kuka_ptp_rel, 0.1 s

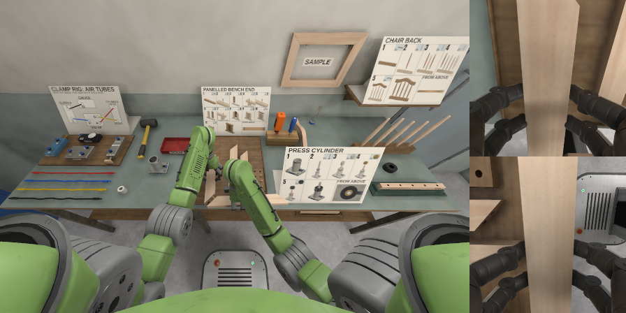R joints -34 -23 52 88 110 158 -37, 359 -13 92, 0 -1 -100, -100 -4 1, 37, tips 18 -24 145, 18 28 146, -18 28 146, -18 -24 146. L joints -10 -14 78 37 130 138 -130, 477 116 97, -13 -2 -99, 3 -100 1, 37, tips 19 25 145, 18 -28 146, -18 -28 146, -18 25 146. Torso joints 762. Base. Head 0 54. Camera 106 0 779, 59 0 -81, 0 -100 0

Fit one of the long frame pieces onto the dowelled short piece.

R: PTP_REL {A1 -0.14, A2 0.18, A3 -0.19, A4 0.00, A5 0.05, A6 -0.06, A7 0.19}
R: GRIP(21.8)
L: PTP_REL {A1 0.13, A2 -0.01, A3 0.02, A4 -0.02, A5 0.00, A6 -0.02, A7 -0.12}
L: GRIP(22.2)
L: SET_thumb({thumb_x 0.0, thumb_y 3.4, thumb_z 2.5})
L: SET_index({index_x 0.0, index_y -5.0, index_z 4.6})
L: SET_middle({middle_x 0.0, middle_y -4.9, middle_z 4.6})
L: SET_ring({ring_x -0.5, ring_y 4.6, ring_z 4.5})
